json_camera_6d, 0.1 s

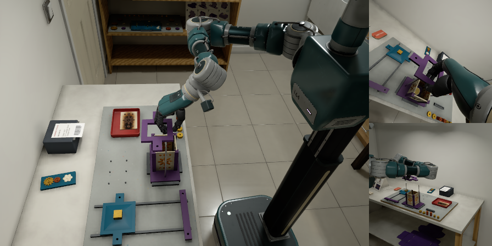R -45 17 883, -6 71 71, -99 2 -11, 13, tips 15 34 124, 24 62 125, 7 62 125, -10 43 56, -22 41 51. Base. Camera 916, 6 -70 -71
{"arm": {"position": [-0.045, 0.017, 0.883], "rotation": [0.094, 0.708, -0.699, -0.994, 0.025, -0.108], "gripper": 0.013, "thumb": [0.015, 0.034, 0.124], "index": [0.024, 0.062, 0.125], "middle": [0.007, 0.062, 0.125], "ring": [-0.010, 0.043, 0.056], "little": [-0.022, 0.041, 0.051]}, "base": [0.000, 0.000, 0.000]}

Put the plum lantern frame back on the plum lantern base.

{"arm": {"position": [-0.030, -0.004, 0.924], "rotation": [0.103, 0.712, -0.695, -0.993, 0.033, -0.114], "gripper": 0.001, "thumb": [0.016, 0.051, 0.118], "index": [0.023, 0.055, 0.122], "middle": [0.006, 0.052, 0.121], "ring": [-0.010, 0.043, 0.055], "little": [-0.021, 0.041, 0.051]}, "base": [0.000, 0.000, 0.000]}
